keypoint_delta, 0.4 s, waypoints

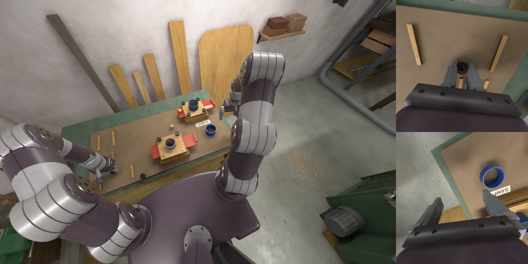R 188 617 504, 0 100 0, -99 0 -15, 94. L -474 741 212, 0 100 1, -95 0 -30, 25. Base. Camera 1615, 0 84 54, 100 0 0

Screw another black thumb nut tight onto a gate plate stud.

R500500500 L516466504525500506477500493 B500500500
